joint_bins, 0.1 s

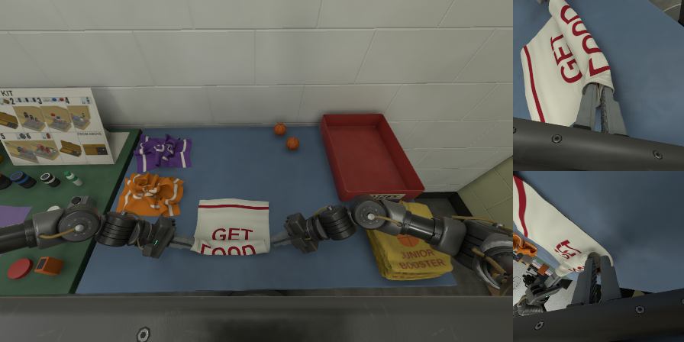R joints 33 41 -73 114 -42 -15 164, 331 -63 837, -2 73 -68, -56 -57 -60, 7. L joints 37 63 -83 115 -29 2 157, 324 212 837, 3 -73 -68, -59 54 -60, 8. Torso joints 824. Base. Head 0 54. Camera 123 0 1510, 58 0 -81, 0 -100 0

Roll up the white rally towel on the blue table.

130 130 128 130 127 129 120 20 129 131 128 129 128 130 118 23 128 128 128 128 128 128
